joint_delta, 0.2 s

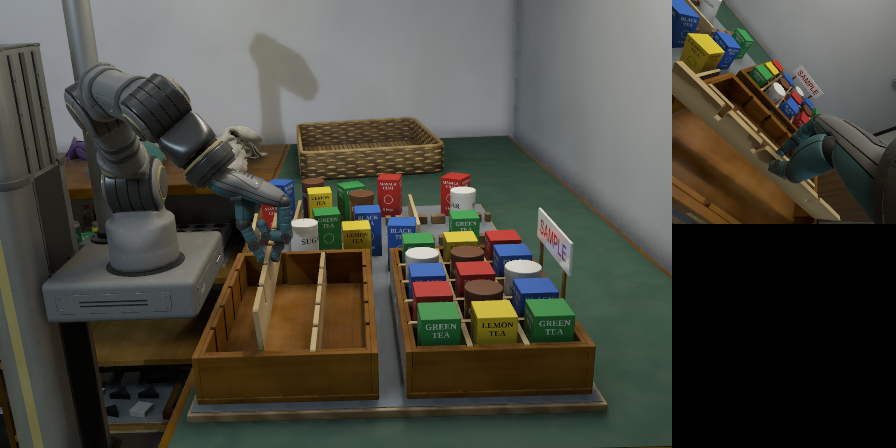R joints 88 42 39 57 9 64 -62, 368 -460 123, 6 -4 -100, 100 -6 6, 0, tips 13 29 104, 14 46 106, 5 37 60. Torso joints 380. Base. Camera 480 -1247 415, -3 95 -31, 100 2 -4

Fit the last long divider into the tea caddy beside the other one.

R488483488520481481508501t500501500i500498500m500500500 B500500500
